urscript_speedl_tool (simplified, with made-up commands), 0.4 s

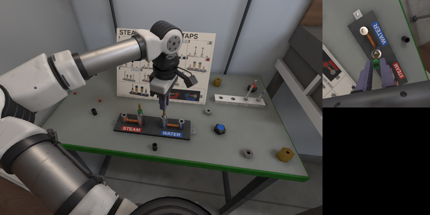R 11 381 385, 0 100 0, -40 0 -91, 17. Base. Head 8 46. Camera 517, 0 72 70, 100 0 0

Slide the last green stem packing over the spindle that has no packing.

speedl(in_tool([0.000, 0.000, 0.050, 0.00, 0.00, 0.00]), a=5)
rq_move(231)
set_base([0.000, 0.000, 0.000])
set_head([0.00, 0.00])
